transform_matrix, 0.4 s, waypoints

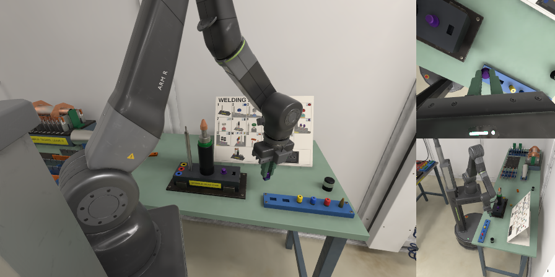R 202 -427 109, 15 1 -99, 13 -99 1, 14. Base. Camera -247 -154 504, 87 -16 -46, -22 -97 -6
matrix: 0.979 0.130 0.154 0.202 0.129 -0.992 0.014 -0.427 0.155 0.007 -0.988 0.109; gripper: 0.014
base: 0.000 0.000 0.000

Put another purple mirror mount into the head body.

matrix: 0.770 0.626 0.122 0.250 0.618 -0.780 0.099 -0.382 0.157 -0.001 -0.988 0.126; gripper: 0.000
